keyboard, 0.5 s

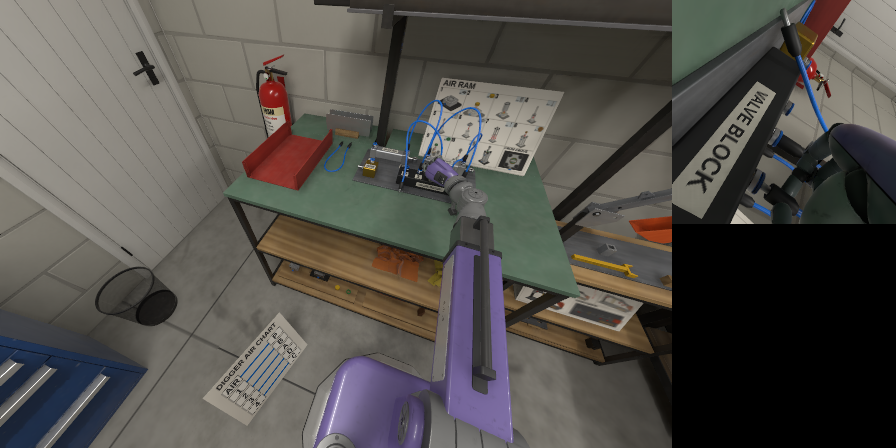R 371 487 693, 40 11 91, -91 -9 41, 0, tips 19 36 104, 19 58 104, 7 32 70, -8 29 63, -18 31 56. Base. Head 20 50. Camera 1396, 0 77 64, 100 0 0

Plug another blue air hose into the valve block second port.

> f7 s3
